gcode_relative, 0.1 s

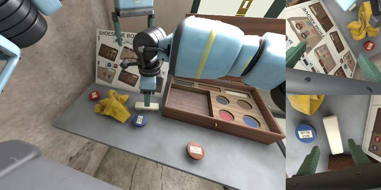R 508 89 85, 0 0 -100, 98 21 0, 60. L 621 172 260, -1 0 -100, -70 71 1, 110. Base. Head 17 46. Camera 224 23 401, 66 20 -72, 29 -96 0

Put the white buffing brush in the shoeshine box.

T1 G91 G1 X0.2 Y-0.3 Z-2.3
